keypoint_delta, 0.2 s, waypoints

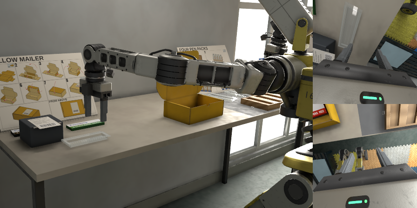R 520 252 1573, -12 99 12, 72 0 70, 65. L -192 355 1140, 0 100 0, 75 0 -66, 69. Base. Camera 474, 1 26 97, 100 -4 0

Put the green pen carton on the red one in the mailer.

R500500500 L500500500 B505500496
